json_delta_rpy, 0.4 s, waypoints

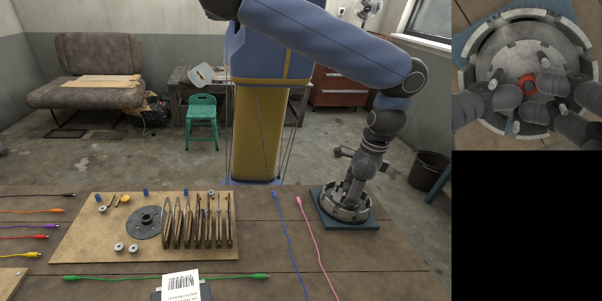R 716 181 68, -3 0 -100, -88 48 2, 3, tips 0 -15 159, 15 18 161, -15 3 159. Base. Camera 1228 -191 579, -82 -1 -57, -2 100 1

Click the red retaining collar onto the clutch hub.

{"arm": {"position": {"x": -1.2, "y": 1.1, "z": 3.3}, "rotation": {"roll": 0.4, "pitch": -0.1, "yaw": -0.4}, "grip": 0.00, "thumb": {"thumb_x": 0.0, "thumb_y": 7.0, "thumb_z": -3.7}, "index": {"index_x": 0.0, "index_y": -9.4, "index_z": -3.3}, "middle": {"middle_x": 0.0, "middle_y": -2.0, "middle_z": -1.4}}, "base": {"forward": 0.0, "left": -0.1, "turn_left": 0.0}}
